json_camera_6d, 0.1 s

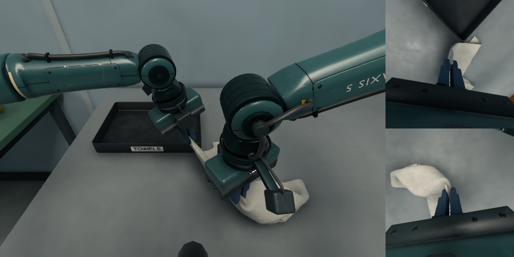R 86 127 364, 9 73 68, -86 40 -32, 5. L -9 23 485, 27 63 73, 82 -54 17, 5. Base. Head 0 40. Camera 1253, 0 -77 -64
{"right": {"position": [0.086, 0.127, 0.364], "rotation": [0.504, 0.550, -0.665, -0.858, 0.403, -0.317], "gripper": 0.005}, "left": {"position": [-0.009, 0.023, 0.485], "rotation": [-0.504, -0.550, 0.667, 0.821, -0.544, 0.172], "gripper": 0.005}, "base": [0.000, 0.000, 0.000], "head": [0.000, 0.699]}

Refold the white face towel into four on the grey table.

{"right": {"position": [0.071, 0.154, 0.369], "rotation": [0.505, 0.549, -0.667, -0.861, 0.380, -0.339], "gripper": 0.005}, "left": {"position": [-0.025, 0.050, 0.492], "rotation": [-0.503, -0.547, 0.669, 0.824, -0.537, 0.180], "gripper": 0.005}, "base": [0.000, 0.000, 0.000], "head": [0.000, 0.700]}
